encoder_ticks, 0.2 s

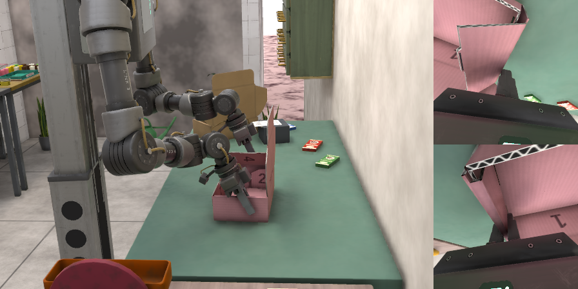R joints 4 18 -61 95 41 -69 33, 397 -149 40, 46 -8 -89, 18 98 0, 9. L joints -1 6 -37 103 24 -75 13, 430 106 97, 40 -8 -91, 4 100 -7, 0. Torso joints 925. Base. Camera 319 -1483 654, -1 95 -30, 100 -1 -4
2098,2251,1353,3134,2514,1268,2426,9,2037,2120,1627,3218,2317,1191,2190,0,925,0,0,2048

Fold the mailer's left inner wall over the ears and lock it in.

2081,2237,1406,3120,2446,1264,2437,0,2010,2104,1673,3224,2294,1229,2194,40,924,0,0,2048
